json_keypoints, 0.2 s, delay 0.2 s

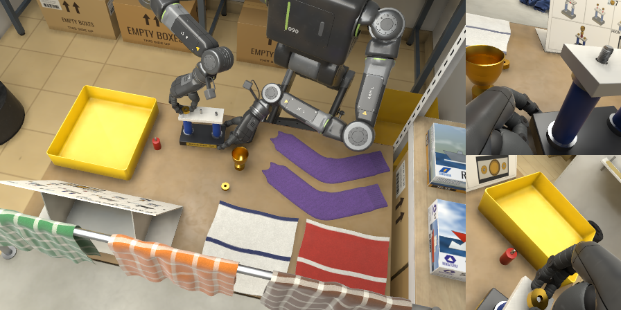R 451 -225 153, 0 0 -100, 50 -87 0, 16, tips 15 30 124, 25 61 125, 6 60 124, -10 43 56, -22 42 51. L 405 -120 18, 31 -70 -65, -91 -41 0, 50, tips 15 -3 125, 16 -92 125, 6 -45 62, -10 -43 56, -22 -42 51. Base. Camera 1099 304 1173, -47 -26 -84, -50 87 1
{"right": {"points": [451.1, -224.9, 272.7, 441.8, -209.1, 152.8, 459.8, -240.6, 152.7], "thumb": [14.7, 29.5, 124.0], "index": [24.6, 61.2, 125.3], "middle": [5.5, 60.3, 124.5], "ring": [-9.8, 43.0, 55.6], "little": [-22.0, 41.6, 50.7]}, "left": {"points": [367.4, -36.7, 95.2, 372.4, -134.5, 17.5, 436.6, -106.0, 17.6], "thumb": [15.5, -3.1, 124.7], "index": [15.6, -91.5, 125.4], "middle": [6.4, -45.1, 62.4], "ring": [-10.1, -42.5, 55.7], "little": [-21.9, -41.6, 51.1]}, "base": [0.0, 0.0, 0.000]}

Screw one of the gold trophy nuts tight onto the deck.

{"right": {"points": [451.3, -224.9, 272.8, 439.5, -204.6, 152.8, 462.7, -245.1, 152.7], "thumb": [15.2, 23.5, 124.3], "index": [24.5, 67.9, 125.9], "middle": [5.5, 66.9, 124.9], "ring": [-9.9, 42.6, 57.6], "little": [-21.8, 41.1, 52.2]}, "left": {"points": [367.4, -36.5, 95.4, 379.2, -131.3, 17.7, 429.7, -109.0, 17.7], "thumb": [17.1, -37.4, 121.2], "index": [18.1, -55.1, 121.3], "middle": [6.4, -45.2, 62.3], "ring": [-10.6, -42.1, 56.2], "little": [-21.1, -40.7, 51.7]}}
